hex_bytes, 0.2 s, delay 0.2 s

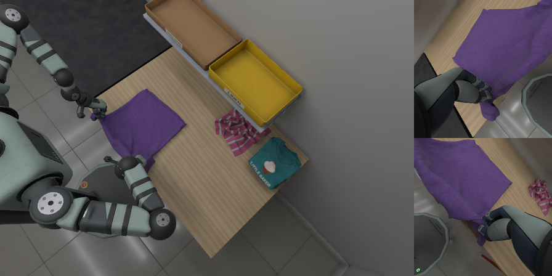R -266 1056 220, -35 92 -16, 58 34 74, 0, tips 15 45 100, 20 51 107, 3 48 105, -10 42 102. L -449 1057 461, -21 93 -29, -80 -34 -49, 0, tips 12 -32 106, 18 -43 106, 4 -42 106, -10 -39 102. Base. Camera 1963, 5 95 32, 100 -6 0

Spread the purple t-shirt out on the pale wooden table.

800800800800800800FFF8008008008008008008008008008008008008057F7801800800800FF1800800800800800800800800800800800800800800800
